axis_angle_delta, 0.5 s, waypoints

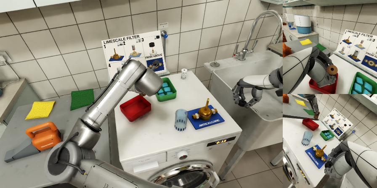R 477 -54 185, 0 1 -100, 89 46 0, 19, tips 15 31 134, 25 65 135, 7 68 135, -12 61 131. L 662 344 195, 57 -30 -77, -46 -89 1, 30, tips 14 -25 134, 25 -71 136, 7 -71 136, -11 -65 131. Base. Camera 69 350 663, 75 0 -66, -10 -99 -10

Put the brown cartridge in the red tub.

right position: 0.0 0.0 0.0; gripper: 0.4; thumb: -0.5 1.1 -0.3; index: 0.0 -0.2 -0.1; middle: 0.0 -0.7 -0.2
left position: 1.6 5.2 -6.8; rotation: 0.03 0.00 1.00 10.0; gripper: 1.5; thumb: 0.1 -1.7 -0.4; index: -0.2 1.2 -0.3; middle: 0.0 0.6 -0.3; ring: 0.0 0.0 0.0
base: 0.0 0.0 0.0
